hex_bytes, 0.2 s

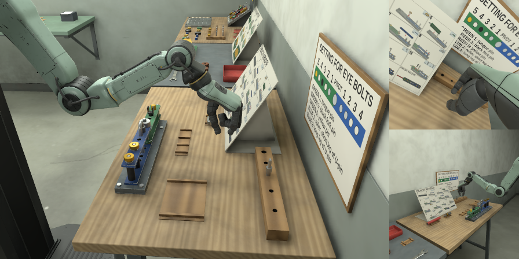R 84 485 830, -1 100 1, 99 1 -17, 8, tips 19 37 149, 21 75 150, 8 52 90, -13 48 80. Base. Camera 626, -1 50 86, 100 1 0

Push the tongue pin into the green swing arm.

6D9A0B80280580582CEF4800800800800800800800800800800800800800800800
